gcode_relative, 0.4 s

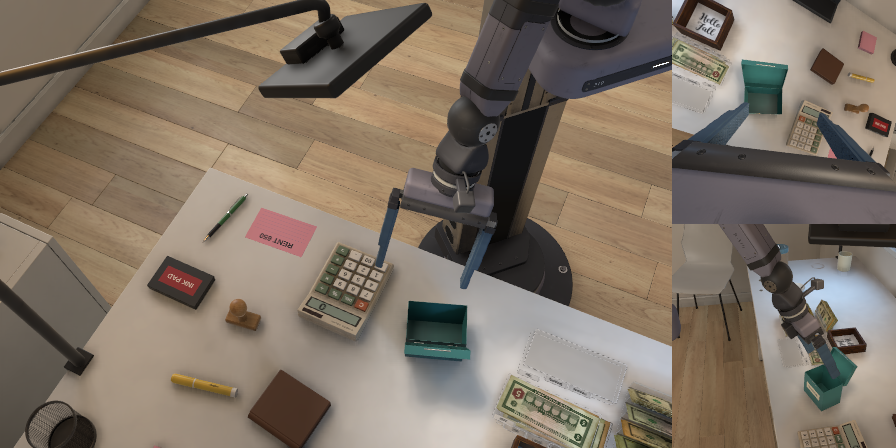R 326 -406 201, 26 -34 -90, -52 -84 16, 128. Camera 782 -645 1187, -51 12 -85, 32 95 -6

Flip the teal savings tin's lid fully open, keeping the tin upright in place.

G91 G1 X-0.1 Y0.3 Z0.6 A-0.3 B0.1 C0.2 S128.0
